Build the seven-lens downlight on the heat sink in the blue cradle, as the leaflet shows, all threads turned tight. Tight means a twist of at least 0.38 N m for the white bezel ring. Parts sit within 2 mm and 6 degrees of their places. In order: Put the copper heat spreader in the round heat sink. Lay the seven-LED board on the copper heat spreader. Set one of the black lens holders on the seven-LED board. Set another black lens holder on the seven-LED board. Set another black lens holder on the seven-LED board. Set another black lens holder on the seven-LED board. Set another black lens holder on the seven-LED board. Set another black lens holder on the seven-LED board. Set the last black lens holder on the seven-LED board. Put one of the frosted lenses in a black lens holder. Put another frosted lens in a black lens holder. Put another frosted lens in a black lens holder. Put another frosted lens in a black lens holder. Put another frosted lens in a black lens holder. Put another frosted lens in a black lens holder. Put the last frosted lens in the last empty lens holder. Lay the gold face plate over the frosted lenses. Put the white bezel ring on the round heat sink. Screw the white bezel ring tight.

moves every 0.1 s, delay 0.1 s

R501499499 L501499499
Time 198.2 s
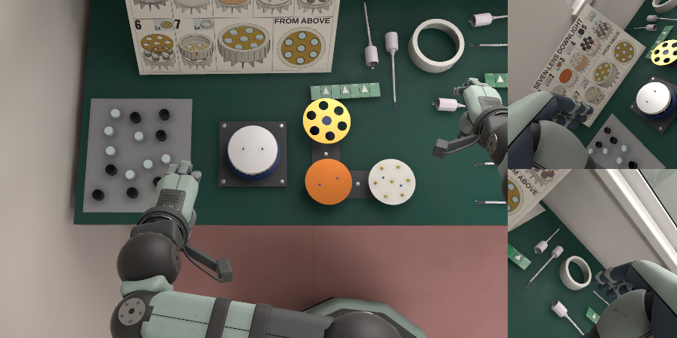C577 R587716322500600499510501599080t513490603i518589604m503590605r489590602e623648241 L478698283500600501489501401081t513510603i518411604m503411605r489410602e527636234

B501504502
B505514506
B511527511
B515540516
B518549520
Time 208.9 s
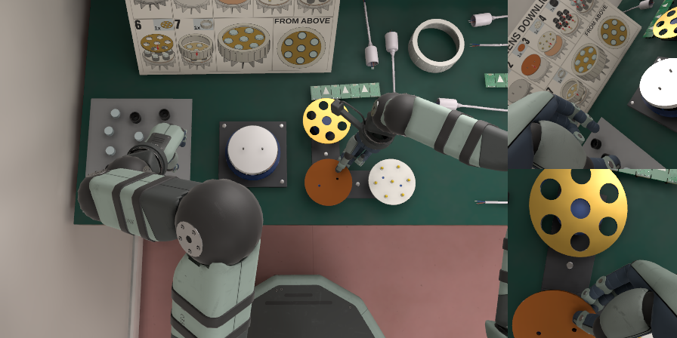C577 R545764313449561439539579547000t513533603i520544605m505544604r491534550e599672288 L468736313506600497475499403019t513483604i513438605m506463562r492466556e492641268

R491469495500501500500t501508497m500495498r500501498
R487466497500503500500
R481466501500505500500
R474468504500507500500t501510497r500501499
R468474508500509500500
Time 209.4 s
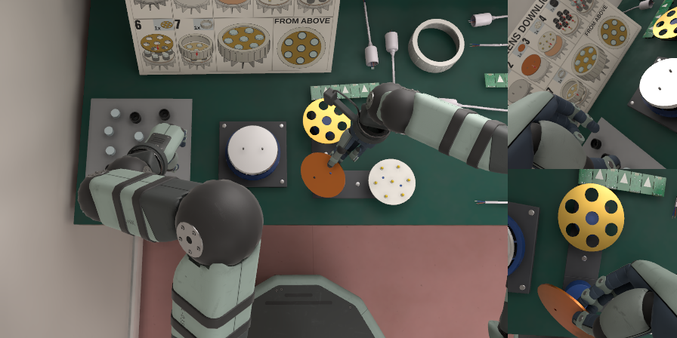C577 R536748313446562443543579545000t513532604i519543605m506543604r491535548e596664285 L468735313506600497475499403019t513483604i513438605m506463562r492466556e492641268

R461482510500510500500
R458491511500510500500
R456498512500510500500
R456501512500510501500
R459501511500509501500
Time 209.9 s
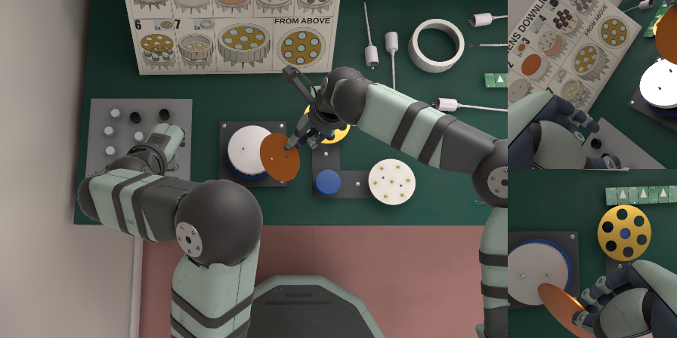C577 R514744319436562454550579536000t513532604i520543605m506543604r491536548e578666286 L468736313506600497475499403019t513483604i513438605m506463562r492466556e492641268

R465501508500508501500
R475500506500506500500
R486500503500504500500
R495499501
hold
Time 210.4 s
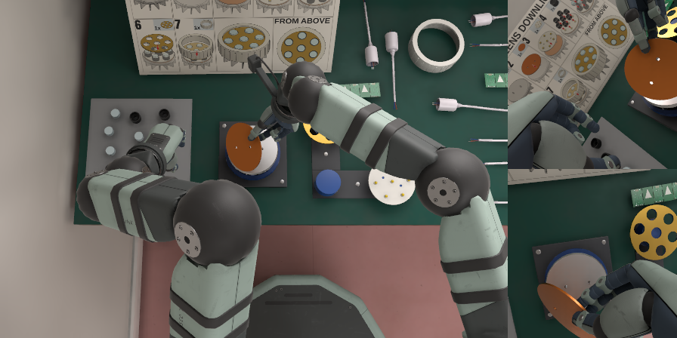C577 R501744323432562459553579531000t513532604i520543605m506543604r491536548e565671285 L468736313506600497475499403019t513483604i513438605m506463562r492466556e492641268

hold
hold
Ri500498499r500500499
hold
R502499498
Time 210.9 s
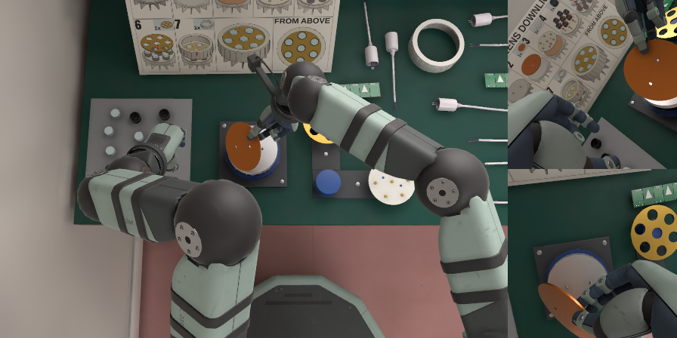C577 R501744323432562460553579531000t513532604i520544605m506543604r491536547e565671285 L468736313506600497475499403019t513483604i513438605m506463562r492466556e492641268

hold
hold
hold
R503505502501496500500
R504512505501493500500
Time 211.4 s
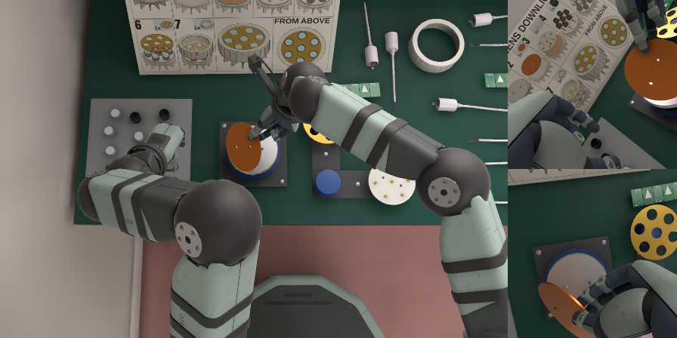C577 R502745323433562459553579533000t513532604i520544605m506543604r491536547e565671285 L468736313506600497475499403019t513483604i513438605m506463562r492466556e492641268

R505515504500493500500
R505514502
R508513503
R511513505
R512513505
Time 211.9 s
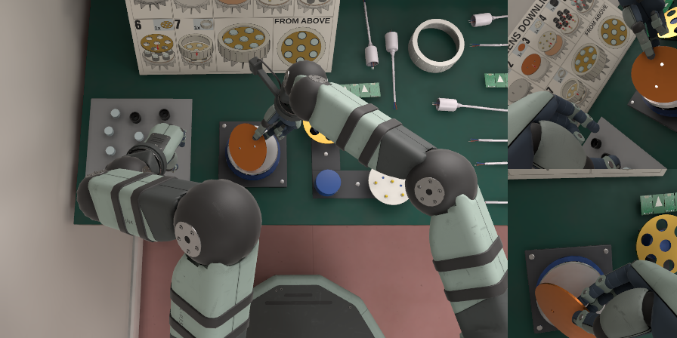C577 R505753326436562454550579536000t513533604i520544605m506543604r491536547e564677286 L468736313506600497475499403019t513483604i513438605m506463562r492466556e492641268

R510515504
R508514503
R506512502
R504507500m499495497
hold
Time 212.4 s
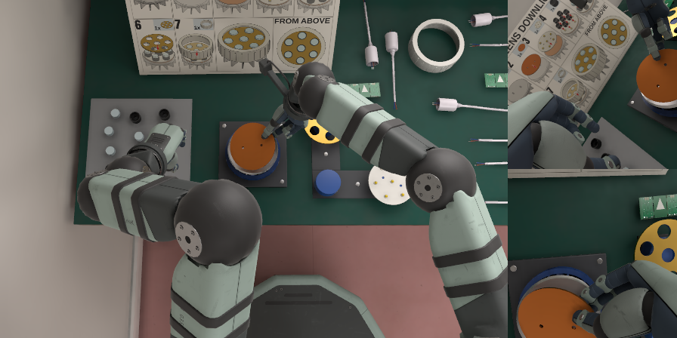C577 R508760328436562454550579536000t513533604i520544605m506543605r491536547e566681287 L468736313506600497475499403019t513483604i513438605m506463562r492466556e492641268

hold
hold
R502500498500501500500
R502500497500502500500
R502500496500503500500
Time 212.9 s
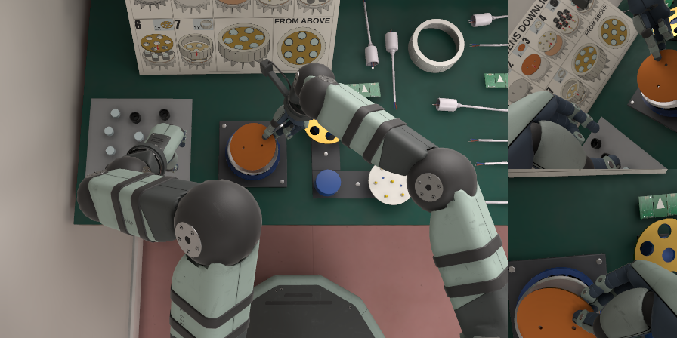C577 R509760328435562455551579535000t513533604i520544605m505544604r491536547e566681288 L468736313506600497475499403019t513483604i513438605m506463562r492466556e492641268

R501499497500503500500
R501499497500502500500
R501499498
hold
hold
R501502499
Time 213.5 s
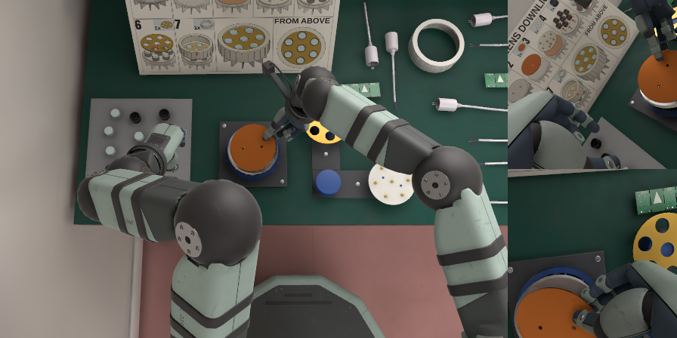C577 R509760327434562457552579533000t513533604i520544605m505544604r491536547e567680288 L468736313506600497475499403019t513483604i513438605m506463562r492466556e492641268

R501505500t500508497m499493496
R502508500
R502508499
hold
hold
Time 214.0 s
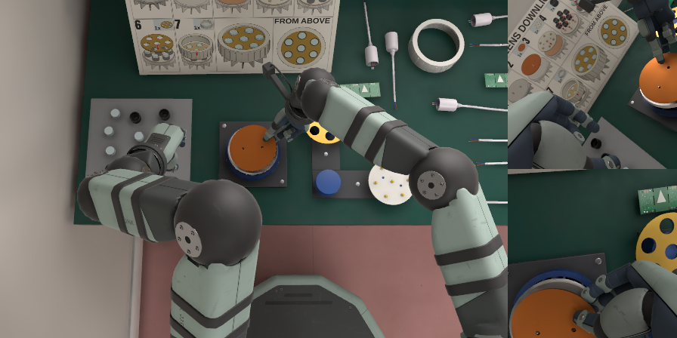C577 R509763327434562457552579533000t513533604i520545605m505543604r491536547e567683288 L468736313506600497475499403019t513483604i513438605m506463562r492466556e492641268

R501500498
hold
Rt501506498i499497499m500495497
R501500499t500502499i500499500m500498499
Rt500499500i500501500m500501500
R501499499
Ri500501500m500502500
R501498499t500499500i500501500
R502497499t500497500i500503500m500504500
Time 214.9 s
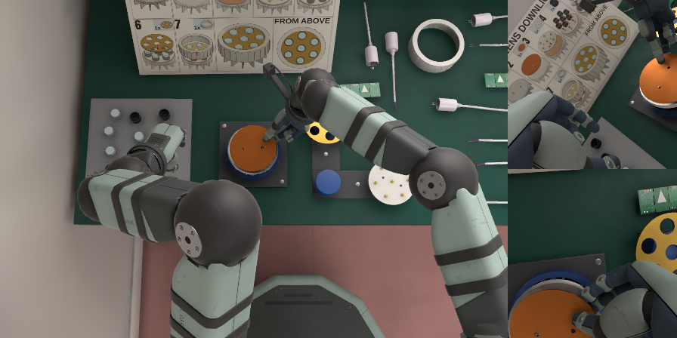C577 R509763328434562457552579533001t513531604i520546605m505544605r491536547e567682288 L468736313506600497475499403019t513483604i513438605m506463562r492466556e492641268

R503497500t500492500i500507500m500509500r500499502
R504497500t500494500i500507500m500510500r500498505
R505497501m500509500r500498507
R507497502t500499501r500499505
R509497504i499501500r500500504
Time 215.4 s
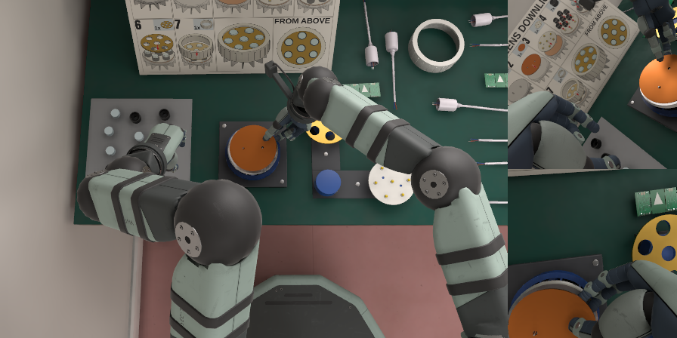C577 R510762328434562457552579533018t513525604i521554605m505556605r491534552e568682288 L468736313506600497475499403019t513483604i513438605m506463562r492466556e492641268

R511496505i499500500m500498501
R512491503m500497500
R515486500500503500500m500497500
R525486493500508500500
R537490486500513500500e554487504
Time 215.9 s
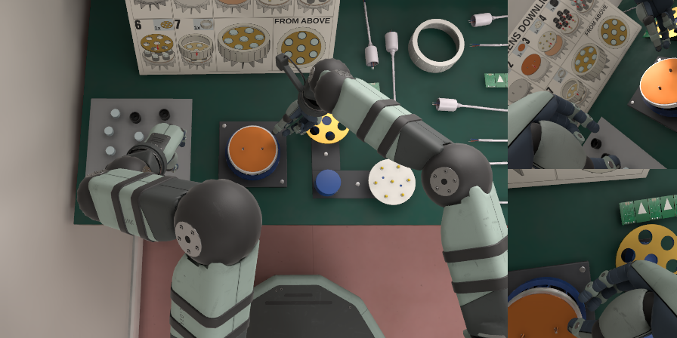C577 R516758330433562459553579532018t513524605i520554605m505555605r491534555e576677289 L468736313507600497475499403019t513483604i513438605m506463562r492466556e492641268

R545494479500516501500
R547497476500518500500
R547498475500519500500
R547499474500519500500
R547499474500519500500
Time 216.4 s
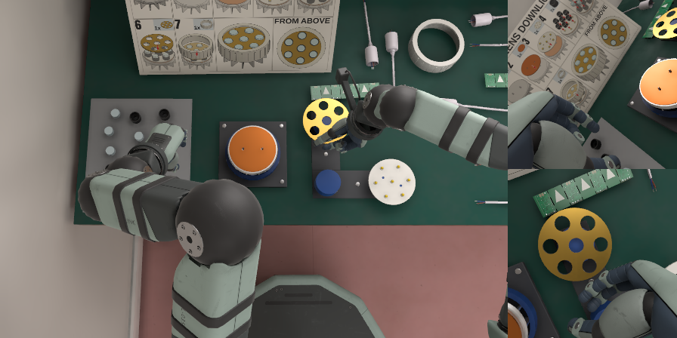C577 R540755321423562483560579514017t513524605i520554605m505555605r491534555e611673286 L468735313506600497475499403019t513483604i513438605m506463562r492466556e492641268

R546499475500519500500
R546498475499518500500
R546499475499518500500
R546501475500519500500
R545503476500519500500e541511466
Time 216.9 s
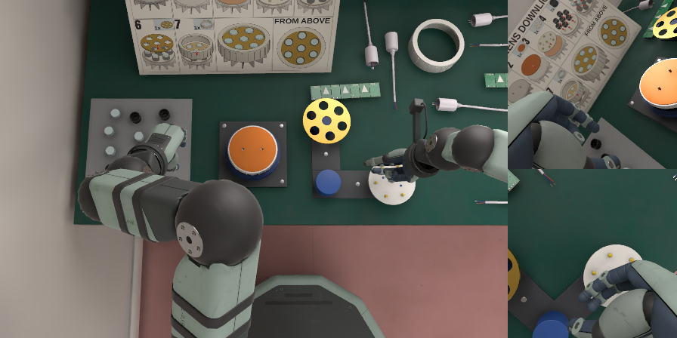C577 R564755309422561510561579493017t513524605i520554605m505555605r491534555e637674271 L468735313506600497475499403019t513483604i513438605m506463562r492466556e492641268

R541507478500518500500
R534512481499517500500
R525513486499513500500
R516510491500509500500
R507506495
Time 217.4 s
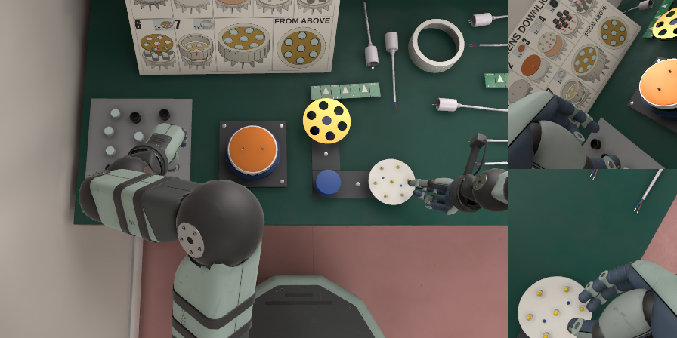C577 R583760301427561532556579475017t513524605i520554605m505555605r491534555e650681257 L468735313506600497475499403019t513483604i513438605m506463562r492466556e492641268

hold
R499499499500500499500
hold
hold
hold
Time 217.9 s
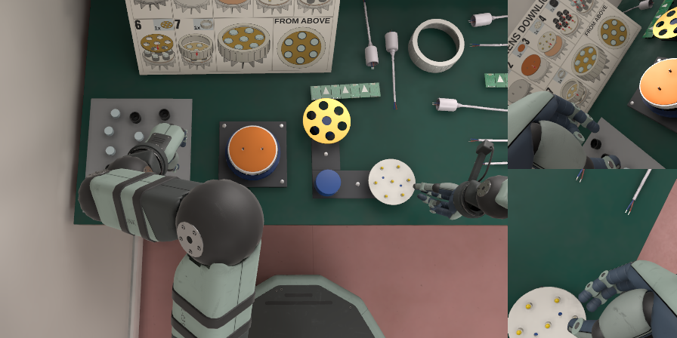C577 R584761300429562534556579474017t513524605i520554605m505555605r491534555e650681257 L468735313506600497475499403019t513483604i513438605m506463562r492466556e492641268

hold
hold
R498499500
hold
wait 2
R501508500
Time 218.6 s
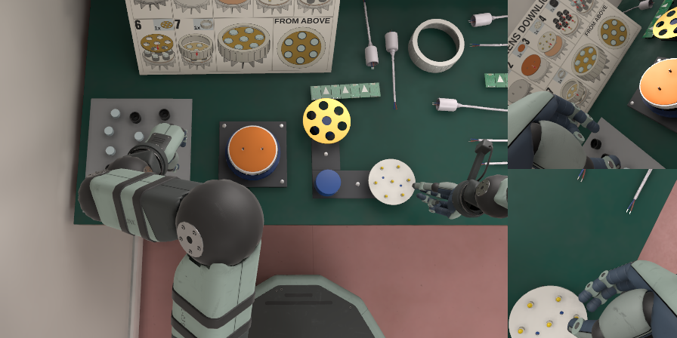C577 R584761300429562534556579474017t513524605i520554605m505555605r491534555e650681258 L468735313506600497475499403019t513483604i513438605m506463562r492466556e492641268

R501516501500500501500
R499519501
R496516502
R493510502
R492504502
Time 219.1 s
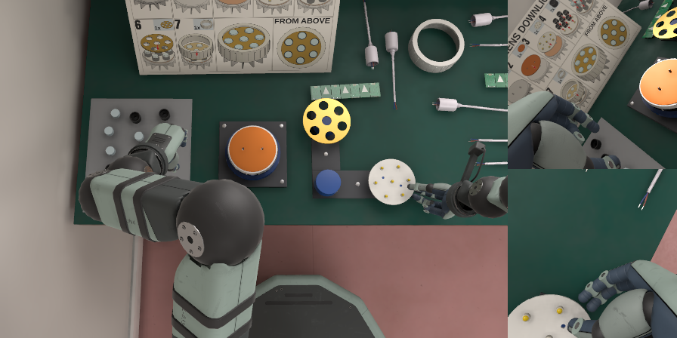C577 R583769301428561533555579474017t513524605i520554605m505555605r491534555e648684261 L468735313506600497475499403019t513483604i513438605m506463562r492466556e492641268

R494500502
R497499500
hold
Rt500503500i500498500m500499500
Rt500506500i500495500m500495500
Rt500506500i500495500
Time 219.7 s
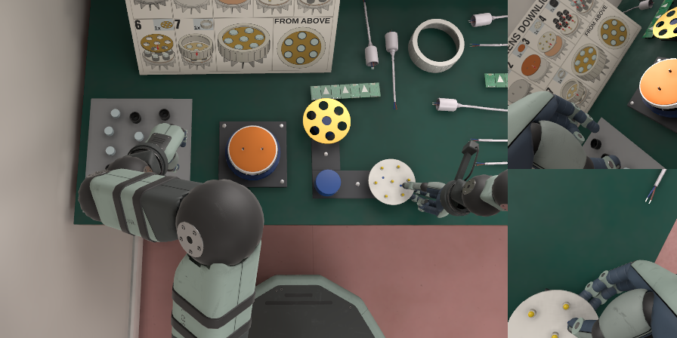C577 R581769302428561534555579474015t513526605i520553605m505554605r491534555e647684262 L468735313506600497475499403019t513483604i513438605m506463562r492466556e492641268

Rt500506500i500494500m500495500
Rt500506500i500494500m500495500
Rt500506500i500494500m500495500
Rt500501499i500499499m500495500
Rt500505498i500497498m500499499
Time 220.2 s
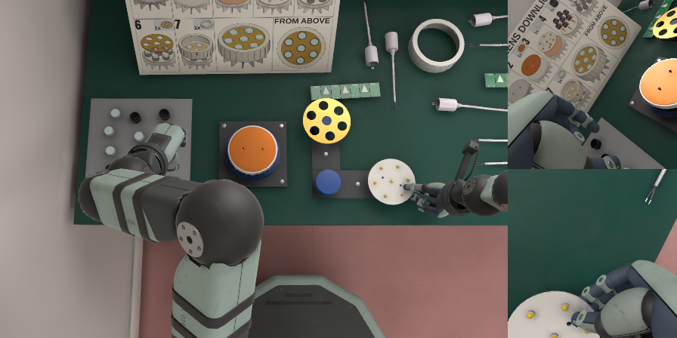C577 R581769302428561534555579474002t513532606i520547606m505547606r491534555e647684262 L468735313506600497475499403019t513483604i513438605m506463562r492466556e492641268

R499498499t501510496i499495498m500498498r500500499
R498490500t501514495i499494498m500497497r500500497
R495481502t501514495i498493498m500495497
R492474503
R489470503t502511496r500500498
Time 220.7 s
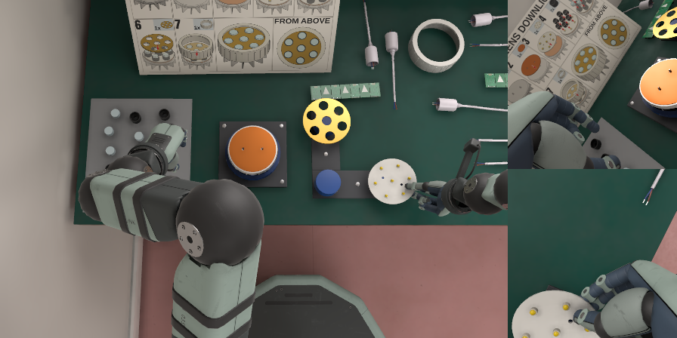C577 R580764303428561534555579474000t512535604i520545605m505546604r491534553e646680262 L468735313506600497475499403019t513483604i513438605m506463562r492466556e492641268

R483469504500498500500r500500498e490485507
R476470506500495500500e484484513
R469472508500494500500r500501498e477483518
R463474510500493500500e472482521
R460479510500492500500
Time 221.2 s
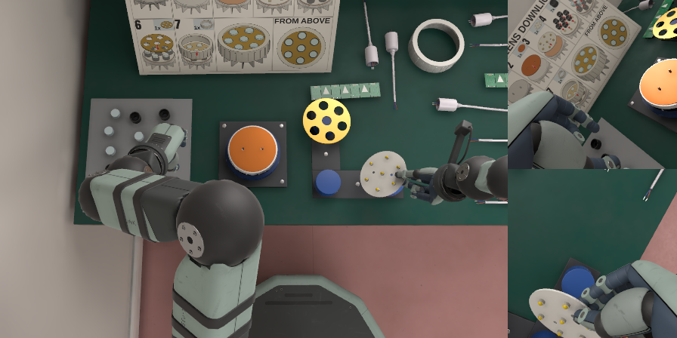C577 R568749306426561529557579478000t513535604i520545605m505546604r491534550e637671269 L468736313506600497475499403019t513483604i513438605m506463562r492466556e492641268

R458483510500492500500r500501498
R456490511501492500500
R453495512501492500500
R452499511500492500500
R452500511500493500500
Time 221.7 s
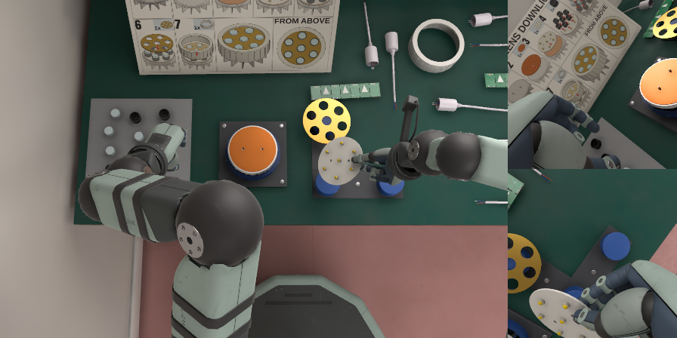C577 R545743312423562518560579486000t513535604i520545605m505546604r491536548e617666281 L468735313506600497475499403019t513483604i513438605m506463562r492466556e492641268

R452500511500493500500
R453500512501493500500e454505515
R453500512501492500500
R453500512500492501500
R455500511500493501500
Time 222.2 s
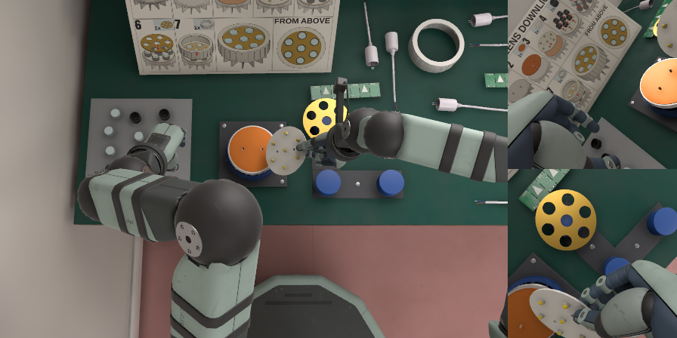C577 R519744318422562507562579495000t513535604i520545605m505546604r491536548e592667287 L468735313506600497475499403019t513483604i513438605m506463562r492466556e492640268

R459500509501494500500
R468500507501495500500
R478500505500496500500
R490499502
R498499500
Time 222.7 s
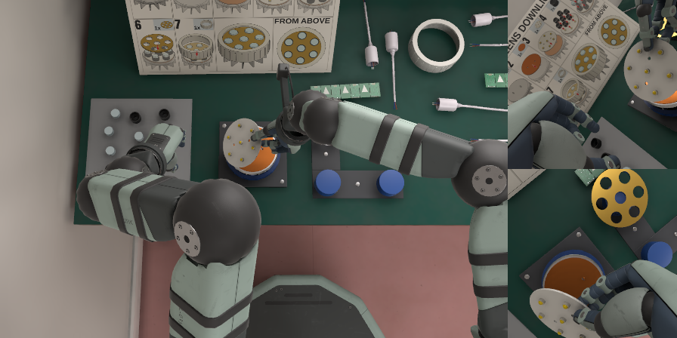C577 R501744322421562499562579501000t513535604i520545605m505546604r491536548e575669287 L468736313506600497475499403019t513483604i513438605m506463562r492466556e492640268

hold
hold
hold
hold
hold
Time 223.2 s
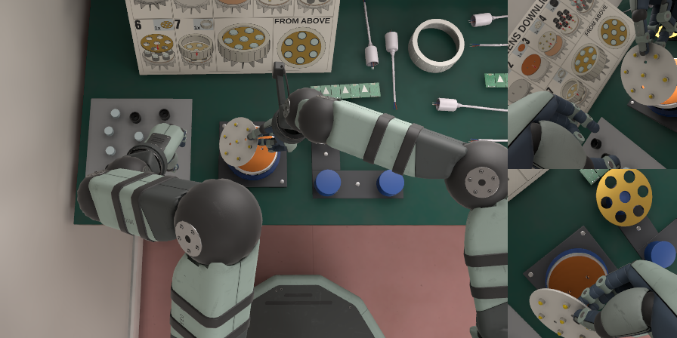C577 R501744322421562499562579501000t513535604i520545605m505546604r491536548e575669287 L468736313506600497475499403019t513483604i513438605m506463562r492466556e492640268

R502499499
hold
hold
hold
R507507499501502500500
R512514499501504500500
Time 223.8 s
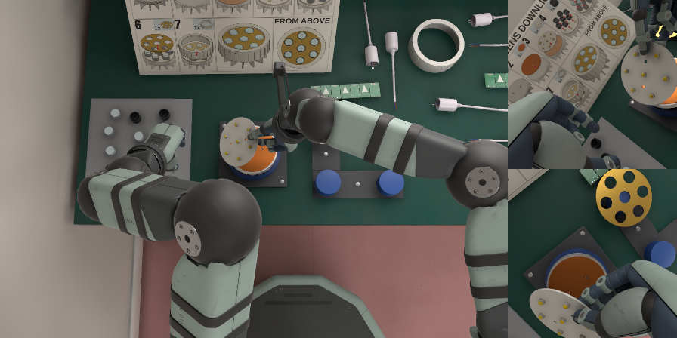C577 R502745322421562500562579500000t513535604i520545605m505546604r491536548e576670287 L468736313507600497475499403019t513483604i513438605m506463562r492466556e492640268

R514518498500505500500
R512518499500504500500
R511519499
R511518499500501500500
R510517500
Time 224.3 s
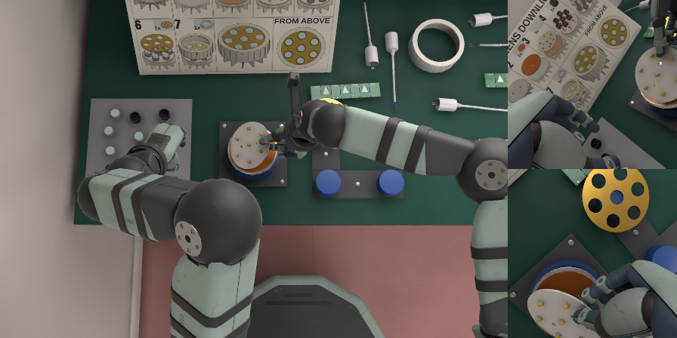C577 R508755322422562504562579497000t513535604i520545605m505546604r491536548e581675289 L468736313506600497475499403019t513483604i513438605m506463562r492466556e492640268

R508515499
R505510499
hold
hold
hold
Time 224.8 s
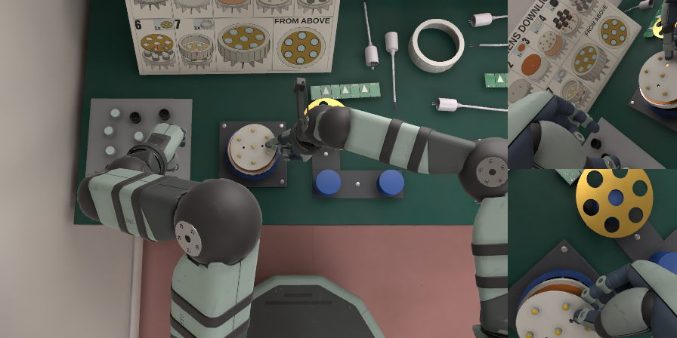C577 R510760322421562505562579497000t513535604i520545605m505546604r491536548e583677290 L468736313506600497475499403019t513483604i513438605m506463562r492466556e492640268

hold
R500498499
R499498499
hold
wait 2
R501502498
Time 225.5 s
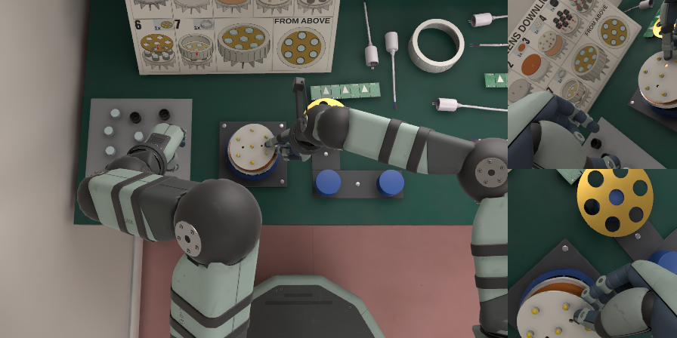C577 R510759322422562505562579497000t513535604i520545605m505546604r491536548e582677290 L468736313506600497475499403019t513483604i513438605m506463562r492466556e492640268

R502505498
R502506499
R502506499
R501504499
hold
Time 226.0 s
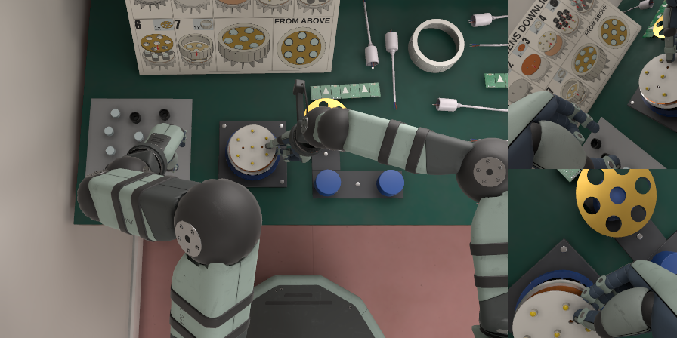C577 R510762322421562504562579497000t513535604i520545606m505546605r491536548e582679291 L468736313506600497475499403019t513483604i513438605m506463562r492466556e492640268

hold
hold
Rt501505498i500497499m500498499 L497506504501502500500
Rt500499500i500499500m500499500 L493514509501504501500
R500499500i500501500m500501500 L488524516501507502500
R501498499 L485530521501508502500
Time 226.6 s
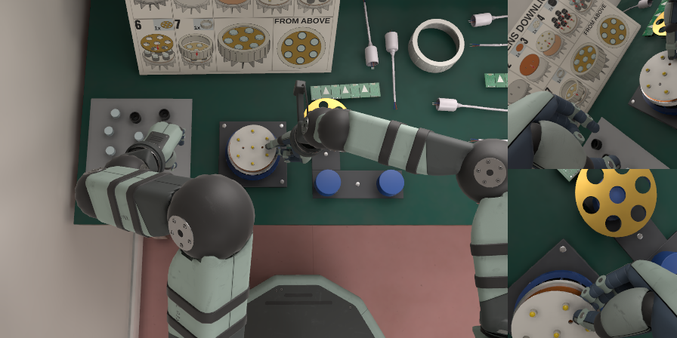C577 R510762322421562505562579497001t513533604i520546606m505547605r491536548e582679291 L466739315506600498471500404019t513483604i513438605m506463562r492466556e487645273

R501497499t500499500i499501500m500501500 L482535524501509502500
R502497499i500501500m500501500 L481536524502509503500
R503497499t500495500i500505500m500505500 L482535523502509503500
R504497498t500492500i500507499m500507500r500499504 L485530521502508502500
R506497498m500506500 L489522516501506501500
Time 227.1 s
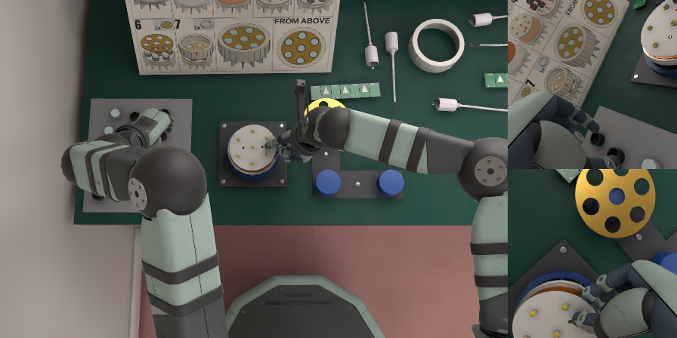C577 R511761322422562505562579497007t512530604i520550606m505551605r491536548e583678290 L456758328501600499456500410019t513483604i513438605m506463562r492466556e472662284

R508498498r500499505 L492515510501504501500
R510497498i500501500m500501500r500499504 L497507504501502501500
R512495498r500499503
R513488499501498500500m500499500r500500502
R512483499504495500500
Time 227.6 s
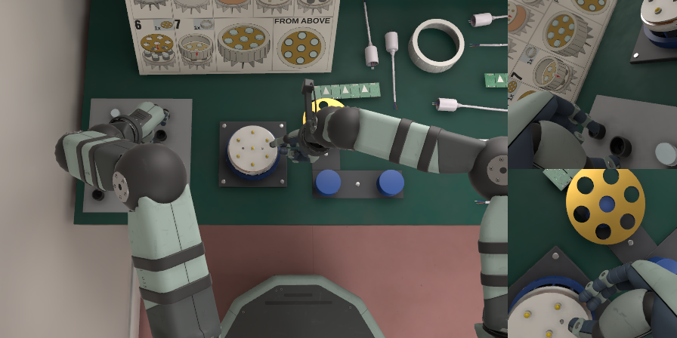C577 R515760322422562504562579497017t512525604i520555605m505555605r491534554e588676290 L453764333500600500451500413019t513483604i513438605m506463562r492466556e469667285

R510484502509487500500
R508489504514478499500
R507493505517473499500
R506495505519472499500
R506494505519472499500
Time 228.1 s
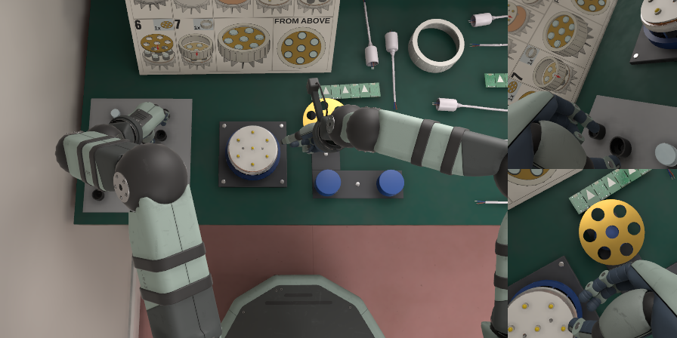C577 R519754324423563492557575534017t512525604i520555605m505555605r491534555e594669288 L453764332500600500451500413019t513483604i513438605m506463562r492466556e469667285

R506494505519472499500e512496497
R505494505519472499500e513499498
R505495505519472499500e513499498
R505494505519471499500e512497497
R506494505519471499500
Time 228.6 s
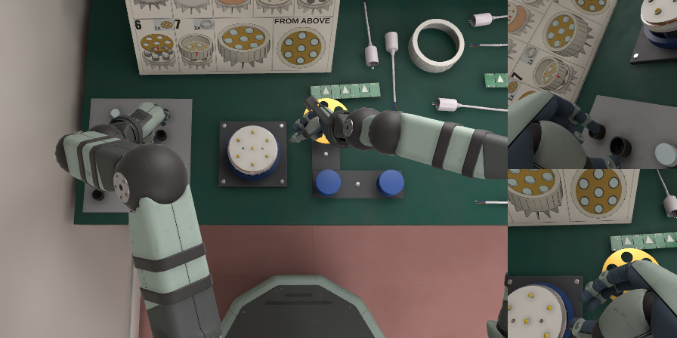C577 R522751326432569477528554580017t512525604i520555605m505555605r491534555e600667286 L453764333500600500451500413019t513483604i513438605m506463562r492466556e469667285

R506494505519472499500
R505494504519472499500
R505494504519471499500
R505494504519471499500
R505494504519471499500
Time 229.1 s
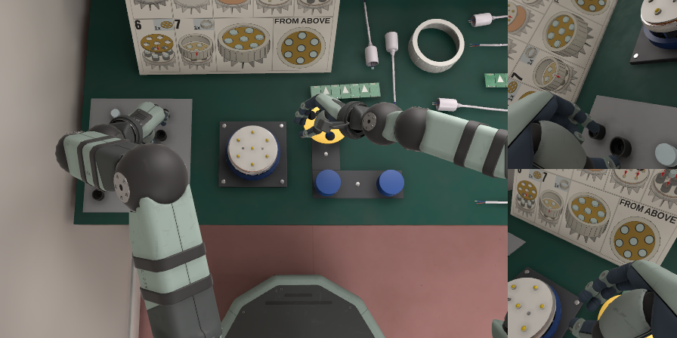C577 R525749329447580471481522596017t512525604i520555605m505555605r491534555e606666285 L453764332500600500451500413019t513483604i513438605m506463562r492466556e469667285

R505494504519472499500
R505494504519472499500
R505494503519472499500
R505494503518473499500
R504495502516475500500
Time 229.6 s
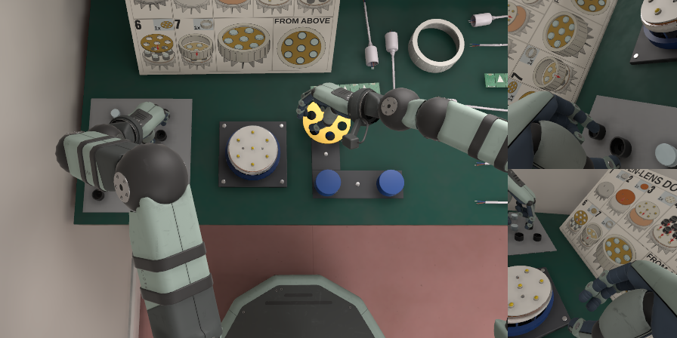C577 R528746332462590477435492576017t512525604i520555605m505555605r491534555e608667284 L453764333500600500451500413019t513483604i513438605m506463562r492466556e469667285

R503496501513481500500
R503498501509487500500
hold
R501499499501498500500
hold
